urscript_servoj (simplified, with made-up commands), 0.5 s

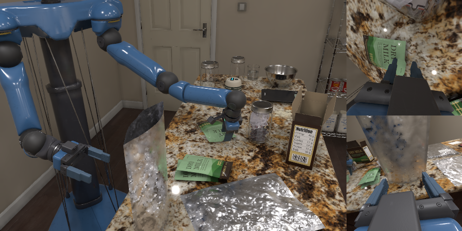R joints -2 19 103 47 -58 -39, 686 -54 1074, 73 65 -21, 66 -75 0, 94. L joints 25 60 35 -20 -112 37, 584 527 955, -39 16 -90, 83 -36 -43, 38. Torso joints 651. Camera 1427 -189 1601, -78 43 -45, 49 87 -3
right: servoj([-0.0380, 0.3333, 1.7968, 0.8145, -1.0137, -0.6844])
right: rq_move(0)
left: servoj([0.4350, 1.0459, 0.6174, -0.3447, -1.9494, 0.6513])
left: rq_move(152)
set_torso([0.651])

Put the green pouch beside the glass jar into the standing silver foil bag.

right: servoj([-0.0383, 0.3329, 1.7983, 0.8137, -1.0140, -0.6835])
left: servoj([0.4674, 0.9728, 0.6913, -0.3705, -1.9674, 0.6374])
